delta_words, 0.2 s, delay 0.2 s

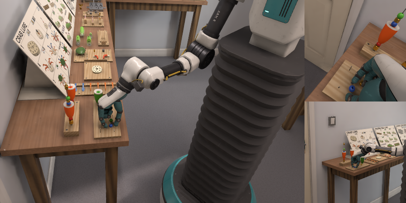R -89 666 682, 8 97 -25, -95 0 -31, 11, tips 15 28 125, 15 65 125, 7 43 75, -10 40 66, -22 39 60. Base. Camera 691, 6 62 78, 100 -10 0

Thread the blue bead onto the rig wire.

R near 1 close 9t500506500i500495500m500500499r500500500l500500500 B500500500
